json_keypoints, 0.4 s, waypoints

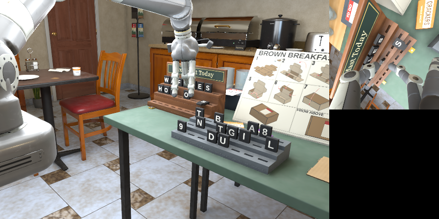R 774 37 148, 35 6 -93, -85 -41 -35, 22, tips 0 -24 176, 30 123 158, 0 22 178, -30 124 158. Base. Camera -73 -571 340, 72 63 -29, 66 -75 1
{"arm": {"points": [731.8, 29.6, 260.6, 791.9, 45.5, 155.8, 756.1, 28.4, 141.2], "thumb": [0.0, -24.1, 175.7], "index": [30.3, 123.2, 158.4], "middle": [0.0, 21.5, 177.9], "ring": [-30.3, 123.8, 157.9]}, "base": [0.0, 0.0, 0.000]}

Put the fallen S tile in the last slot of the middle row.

{"arm": {"points": [746.4, 5.5, 274.9, 789.9, 27.5, 163.1, 764.5, -5.8, 154.9], "thumb": [0.0, -24.9, 175.8], "index": [30.3, 124.8, 156.9], "middle": [0.0, 21.6, 177.8], "ring": [-30.3, 125.8, 156.7]}}
